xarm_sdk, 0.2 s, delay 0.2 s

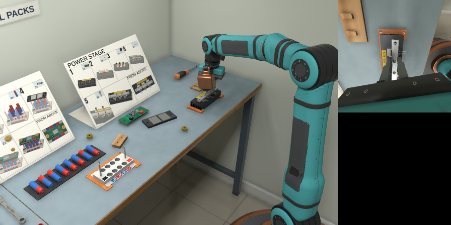R 642 204 62, 0 0 -100, -52 -86 0, 15. Camera -718 566 850, 83 -10 -55, -13 -99 -1
arm.set_servo_cartesian([641.9, 203.7, 61.9, -179.9, -0.1, -31.2])
arm.set_gripper_position(119)

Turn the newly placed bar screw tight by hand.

arm.set_servo_cartesian([642.2, 203.9, 62.0, -180.3, 0.0, 7.6])
